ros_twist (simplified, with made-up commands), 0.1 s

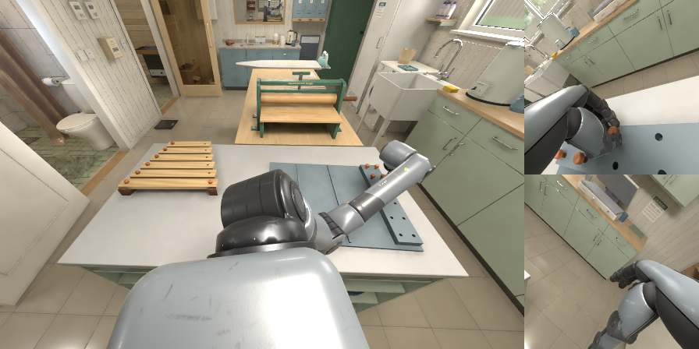R 585 -68 340, 0 0 -100, 100 0 0, 96, tips 17 -13 122, 29 106 123, 6 107 125, -18 107 121. L 631 481 57, 1 0 -100, -93 -36 -1, 8, tips 17 -36 123, 25 -61 125, 6 -60 124, -13 -40 64. Base. Head 83 45. Camera 60 81 588, 9 71 -70, 99 -12 0

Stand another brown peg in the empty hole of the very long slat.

right_twist: {linear: {x: 0.000, y: 0.000, z: 0.000}, angular: {x: 0.00, y: 0.00, z: 0.00}}
right_gripper: {position: 0.096}
right_thumb: {thumb_x: 0.000, thumb_y: 0.000, thumb_z: 0.000}
right_index: {index_x: 0.000, index_y: 0.000, index_z: 0.000}
right_middle: {middle_x: 0.000, middle_y: 0.000, middle_z: 0.000}
right_ring: {ring_x: 0.000, ring_y: 0.000, ring_z: 0.000}
left_twist: {linear: {x: -0.001, y: 0.000, z: 0.051}, angular: {x: 0.00, y: 0.00, z: 0.00}}
left_gripper: {position: 0.000}
left_thumb: {thumb_x: 0.000, thumb_y: 0.000, thumb_z: 0.000}
left_index: {index_x: 0.000, index_y: 0.000, index_z: 0.000}
left_middle: {middle_x: 0.000, middle_y: 0.000, middle_z: 0.000}
left_ring: {ring_x: 0.000, ring_y: 0.000, ring_z: 0.000}
cmd_vel: {linear: {x: 0.000, y: 0.000}, angular: {z: 0.00}}
head: {pan: 0.00, tilt: 0.00}
